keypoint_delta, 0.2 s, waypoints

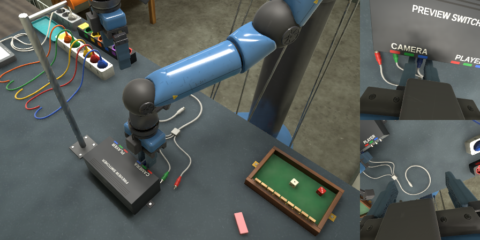R -163 454 595, 0 100 0, -51 0 86, 94. L -88 647 401, -3 100 -4, -74 0 67, 19. Camera 693, 0 77 63, 100 0 0

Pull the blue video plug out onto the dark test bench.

R500500500 L501500499512499489484500515
